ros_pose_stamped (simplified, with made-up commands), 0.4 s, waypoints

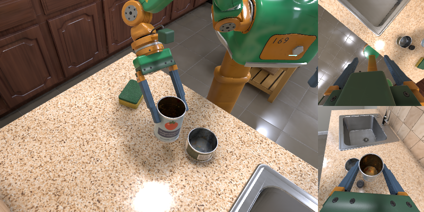R 327 -353 1078, 68 33 -66, 43 -90 0, 64. L 329 -17 1182, 0 0 -100, 0 -100 0, 80. Camera 653 -434 1486, -64 10 -76, 7 99 8
right_pose: {position: {x: 0.3266, y: -0.3526, z: 1.0783}, orientation: {x: -0.888, y: -0.201, z: -0.403, w: 0.094}}
right_gripper: {position: 0.0638}
left_pose: {position: {x: 0.3295, y: -0.0173, z: 1.1822}, orientation: {x: -1.000, y: -0.001, z: 0.000, w: 0.001}}
left_gripper: {position: 0.0800}

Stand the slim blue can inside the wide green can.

right_pose: {position: {x: 0.3317, y: -0.2515, z: 1.0624}, orientation: {x: -0.844, y: -0.339, z: -0.381, w: 0.166}}
right_gripper: {position: 0.0589}
left_pose: {position: {x: 0.3297, y: -0.0172, z: 1.1823}, orientation: {x: -1.000, y: -0.001, z: 0.000, w: 0.000}}
